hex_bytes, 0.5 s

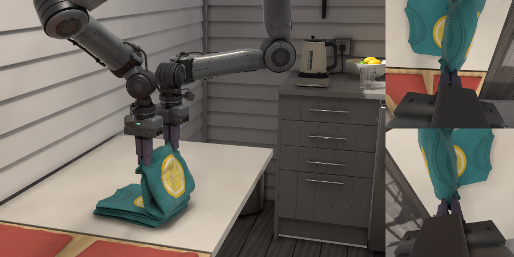R -66 456 1484, 0 100 0, -89 0 45, 11. L -134 457 1348, 0 100 0, 90 0 -44, 8. Base. Camera 647, 0 26 96, 100 1 0

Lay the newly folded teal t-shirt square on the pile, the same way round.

80B9A18DB800800800EE78046678DC800800800F3C800800800
